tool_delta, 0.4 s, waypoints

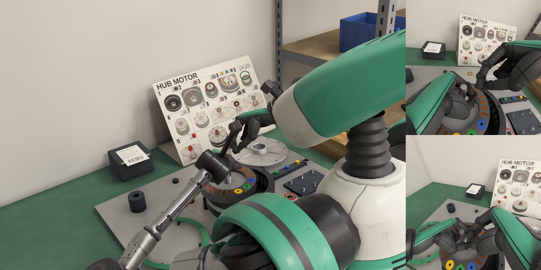R 38 539 929, -48 79 -38, -61 1 79, 0, tips 11 48 119, 21 46 121, 7 54 124, -10 43 56, -22 42 51. L 38 594 926, 60 67 45, 61 -2 -79, 0, tips 10 -52 117, 21 -45 120, 9 -58 125, -10 -43 56, -22 -42 51. Base. Camera 742, -4 46 88, 100 9 0

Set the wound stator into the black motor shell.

R496499506501500501500t503495506i502505504m500496502r500497511l501497509 L501502501500500500500t510476486i499509496m496521489r500501501l500500500 B500500500
